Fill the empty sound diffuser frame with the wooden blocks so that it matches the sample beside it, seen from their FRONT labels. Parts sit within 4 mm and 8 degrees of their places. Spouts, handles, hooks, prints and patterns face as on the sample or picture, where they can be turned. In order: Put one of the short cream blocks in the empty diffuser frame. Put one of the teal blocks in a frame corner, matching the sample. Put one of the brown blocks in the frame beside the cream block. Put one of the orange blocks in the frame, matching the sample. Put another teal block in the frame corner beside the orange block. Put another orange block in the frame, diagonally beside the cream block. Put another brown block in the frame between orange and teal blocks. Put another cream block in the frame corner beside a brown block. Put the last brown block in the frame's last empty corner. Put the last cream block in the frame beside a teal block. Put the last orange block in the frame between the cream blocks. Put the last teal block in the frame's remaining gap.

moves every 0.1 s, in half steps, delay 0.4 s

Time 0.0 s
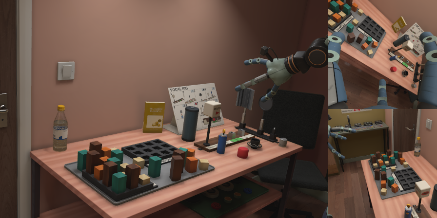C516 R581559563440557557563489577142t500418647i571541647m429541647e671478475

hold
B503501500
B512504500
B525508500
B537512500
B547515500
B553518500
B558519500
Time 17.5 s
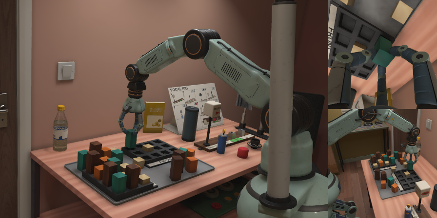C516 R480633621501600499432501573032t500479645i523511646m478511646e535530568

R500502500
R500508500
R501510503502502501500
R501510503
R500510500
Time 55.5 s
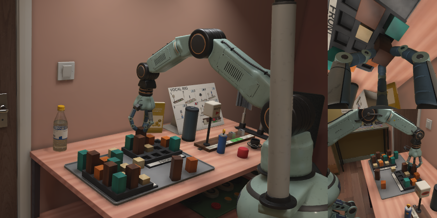C516 R490633631499600499431500572032t500478645i523512646m478512646e540530573

hold
hold
Rt500505498i488496495m512495495
R499498502t500502500i496499499m504499499
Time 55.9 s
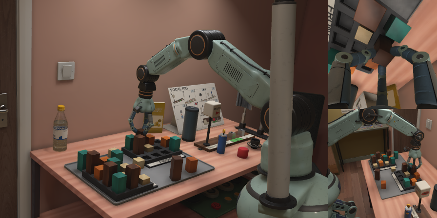C516 R490635631499600499431500572032t500478645i523512646m478512646e540531573

Rt500499500i501501500m499501500
R500494500t500497500i503502500m497502500
R500478500t500495500i503502500m496502500
R499462497t500500499i499500500m501500500
R491462490t500494500i503502500m496502500
R480472480t500494501i503502500m497503500
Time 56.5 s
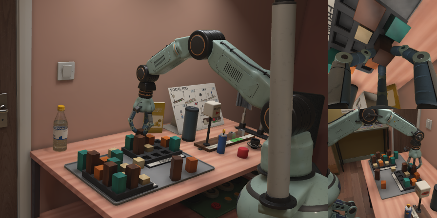C516 R490635631499600499431500572036t500477645i525513646m476513647e540531573

R464482464501498498500t500493501i503503500
R454492452501496498500t500496501
R449502448500496500500
R447514447500496500500
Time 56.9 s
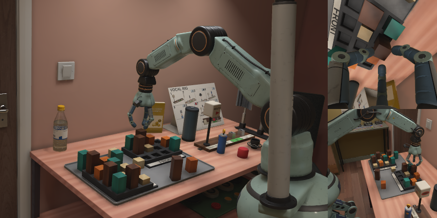C516 R489628629499600500431500573043t500472645i527514646m474514646e540527571

R447528445500496500500
R449540448500496500500
R451550453500496500500
R458558457
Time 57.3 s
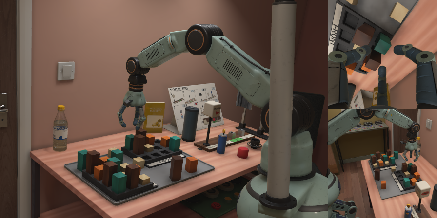C516 R479627619500600500429500571050t500467646i529516646m471517646e536526566

R474556472500498500500
R488544487
R496524499
hold
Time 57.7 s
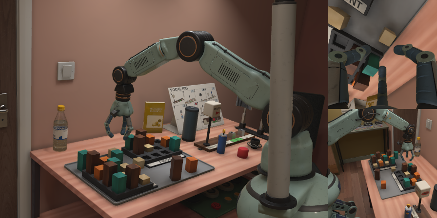C516 R468636608500600500427500569050t500467646i529517646m471517646e529532562

hold
hold
hold
R500512500
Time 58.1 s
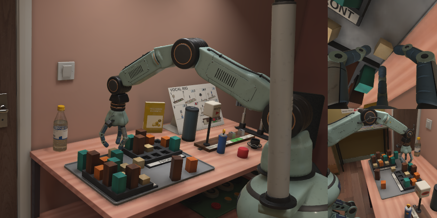C516 R465644606501600500427500568050t500467646i529517646m471517646e526538561

R499524502
R499528502t500504499i496498499m505497499
R499524502t500504500i497498500m504498500
R500516500t500506500i496498500m504498500
R500508500t500504499i495497499m505497498
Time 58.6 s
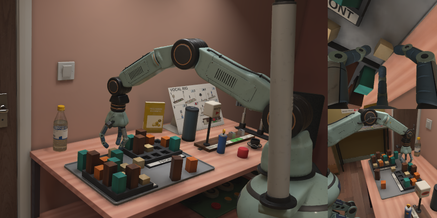C516 R465646606500600500427500568050t500467646i529517646m471517646e526538562

Rt500503500i498499500m503498500
Rt500503501i501501501m499500501
Rm498501501
R500502500t500504500
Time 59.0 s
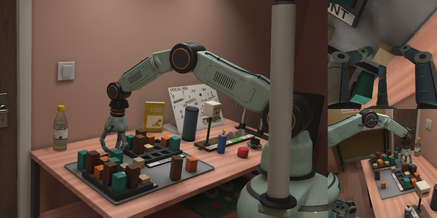C516 R465650606500600500427500568041t500472646i525515646m475514646e525542562

Rt500504498i494496498m507496498
Rt500508496i487492495m514492495
R500496500t500499500i499500500m501500500
R503474499t500503500i495498499m504499499
